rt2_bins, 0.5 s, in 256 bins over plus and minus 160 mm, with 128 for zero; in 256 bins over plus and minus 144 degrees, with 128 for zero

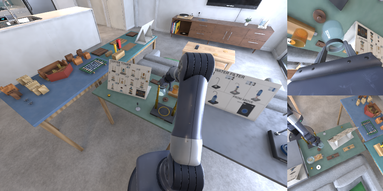R 664 -62 174, 41 15 -90, -33 94 1, 56. Base. Camera 20 147 792, 66 -5 -75, -8 -100 0

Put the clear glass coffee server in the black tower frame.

0 62 116 194 126 128 101 148 128 128 128
